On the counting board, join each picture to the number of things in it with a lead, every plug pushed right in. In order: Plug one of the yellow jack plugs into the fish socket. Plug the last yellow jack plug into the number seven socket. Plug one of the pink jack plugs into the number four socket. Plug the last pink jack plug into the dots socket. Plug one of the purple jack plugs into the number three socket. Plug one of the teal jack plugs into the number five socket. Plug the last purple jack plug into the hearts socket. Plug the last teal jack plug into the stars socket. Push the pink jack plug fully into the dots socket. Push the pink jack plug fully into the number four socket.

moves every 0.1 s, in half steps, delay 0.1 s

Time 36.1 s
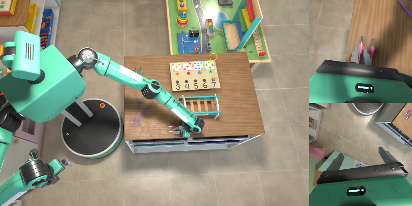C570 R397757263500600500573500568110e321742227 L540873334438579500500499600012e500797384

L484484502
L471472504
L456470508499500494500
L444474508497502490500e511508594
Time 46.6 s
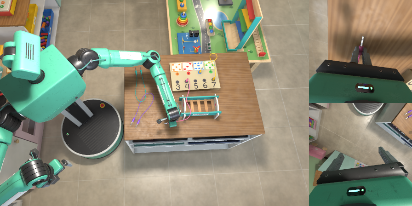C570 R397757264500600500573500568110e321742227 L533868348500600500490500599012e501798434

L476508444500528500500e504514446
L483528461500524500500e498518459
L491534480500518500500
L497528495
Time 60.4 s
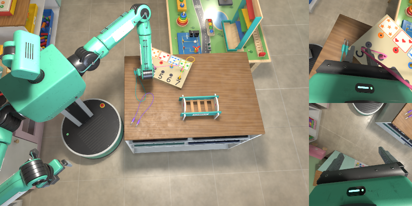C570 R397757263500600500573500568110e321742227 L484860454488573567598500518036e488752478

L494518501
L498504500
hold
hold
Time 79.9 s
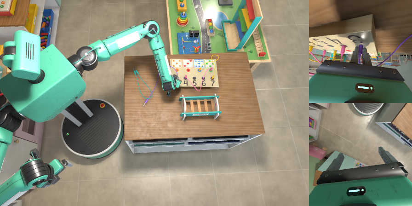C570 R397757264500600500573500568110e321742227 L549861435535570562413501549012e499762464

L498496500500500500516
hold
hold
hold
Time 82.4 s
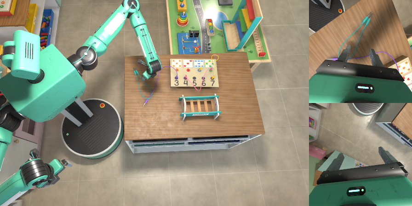C570 R397757263500600500573500568110e321742227 L490845432474592529575500566060e475749490

L450526553539570522500
L454528556540566516500
L453530560531550508500
L451532560521532505500
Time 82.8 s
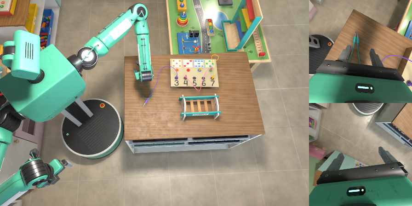C570 R397757263500600500573500568110e321742227 L480851444485575564597500522060e485753482

L459524547510516501500
L473514531
L488506514500500500500
hold
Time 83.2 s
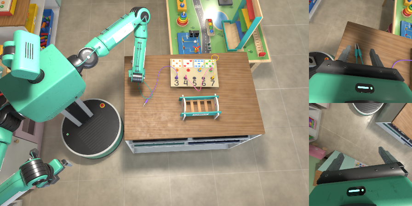C570 R397757264500600500573500568110e321742227 L473856453491571570599500512060e485753481

hold
L498498500
hold
hold
L498498502
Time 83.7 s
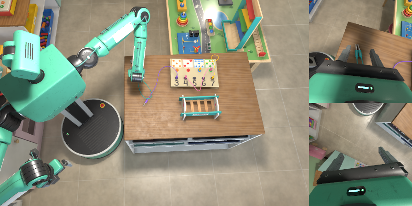C570 R397757264500600500573500568110e321742227 L473856452491571570599500512060e485753481

L496498501
hold
hold
hold
L506506499500496500484
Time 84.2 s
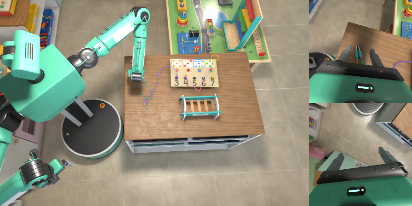C570 R397757264500600500573500568110e321742227 L473856453491571570599500512060e485753481

L512514498500488500500
L515518494500476500500
L515520494500468498500
L515520494500464498500
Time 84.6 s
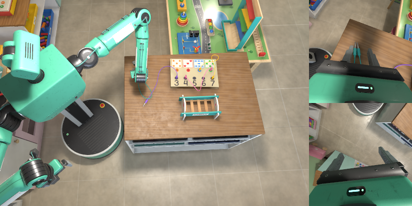C570 R397757263500600500573500568110e321742227 L476860452480571568596500528044e487755480

L515520494500464500500
L517528492500472500500
L519536493500480498500
L513540496
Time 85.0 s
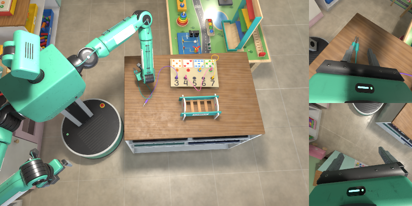C570 R397757264500600500573500568110e321742227 L480866450466570562588500548044e490757476

L506536499500498500500
L500526500
L498516500
hold
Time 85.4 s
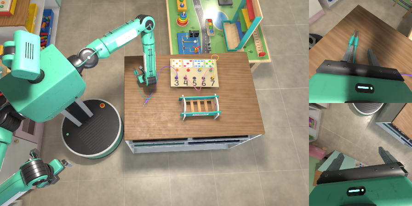C570 R397757264500600500573500568110e321742227 L481873450465570562587500549044e492761473

hold
L492498497
L485498494
L477498491
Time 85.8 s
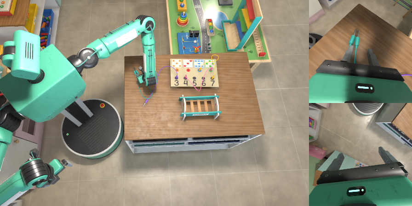C570 R397757264500600500573500568110e321742227 L480873449466570562587500549044e493761473

L475498488
L477498489
L481498489
L489498494
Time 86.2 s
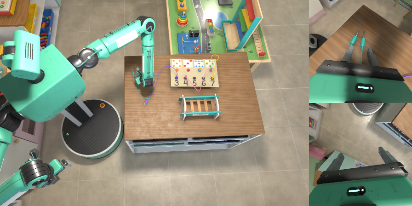C570 R397757263500600500573500568110e321742227 L476873447466570562587500549044e493762472

L494498499
hold
hold
hold
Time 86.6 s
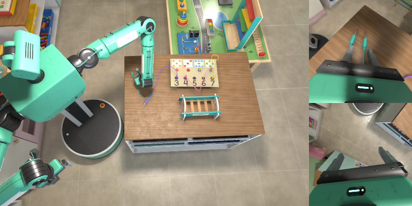C570 R397757264500600500573500568110e321742227 L475873447466570562587500549044e493762472

L499498510498498500484
L497498520498496500500
L494498525
L494498525500498500500
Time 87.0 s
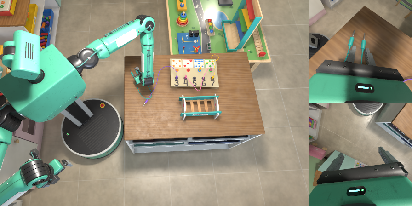C570 R397757264500600500573500568110e321742227 L475873450464571561586500550028e492761474

L497498522500498500500
L498496514
hold
L498498502
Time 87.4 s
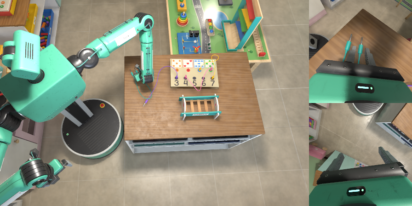C570 R397757264500600500573500568110e321742227 L475873453464571561586500551028e490759475

L498498500500500500472
hold
hold
hold
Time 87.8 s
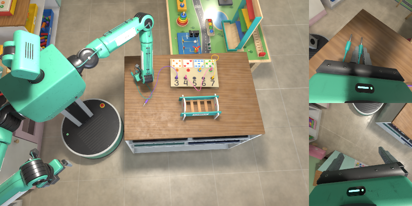C570 R397757264500600500573500568110e321742227 L475873453464571561586500551012e490759475

hold
hold
L502482502
L509460507496500497500
Re502498500 L526434516485498490500e438446566
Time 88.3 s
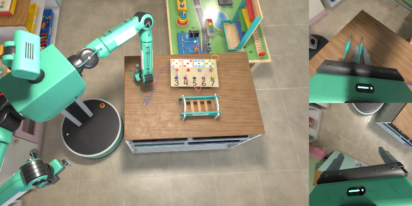C570 R397757263500600500573500568110e321742227 L476869454464572560586500551012e488756478

L543414522470496482500
L561408523459494476500
L579410525454492471500
L594418521450492467500e363460569
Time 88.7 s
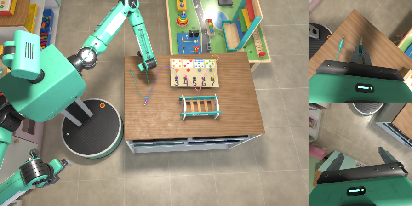C570 R396756264500600500573500568110e321742227 L489850459476590536584501555012e462741498

L604424519449494464500e377486553
L613432516449494464500e399508540
L619436513447492462500e425528528
L627446502447492460500e453548520
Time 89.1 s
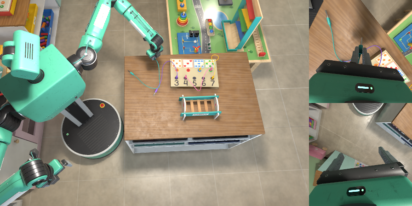C570 R397757263500600500573500568110e321742227 L513835462501600498581501559012e440741507

L633456489447492460500e484566510
L635470475447492458500e506578503
L635480461447492458500e521584495
L632492450451492459500e538590485
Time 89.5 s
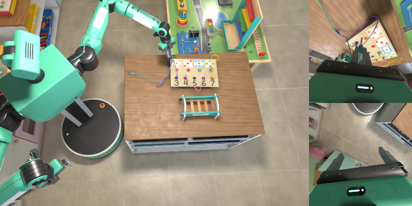C570 R397757264500600500573500568110e321743227 L542828458531587461578501563012e439757508

L628502441459492464500e558584474
L622510439475494478500e586554462
L614518436489498490500
L603536432
